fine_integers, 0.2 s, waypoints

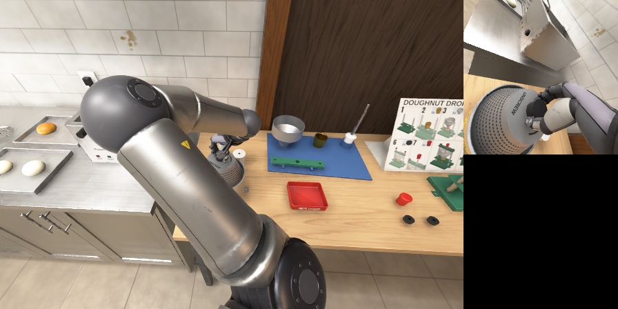R 344 -447 187, -1 0 -100, 95 -32 -1, 29, tips 13 18 105, 20 59 106, 4 60 105, -8 34 50. Base. Head -61 45. Camera 90 -73 646, 35 -62 -71, -87 -49 0
34361,-44747,18738,-25446,-18320,67,2878,1343,1820,10454,2000,5943,10558,441,5972,10518,-831,3376,5047,0,0,0,-10587,7841

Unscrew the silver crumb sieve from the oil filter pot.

34273,-44783,18758,-12653,-28723,-3,1401,1338,3513,10053,1892,4842,10253,458,5181,10219,-832,3484,4787,-20,12,1,-10585,7841
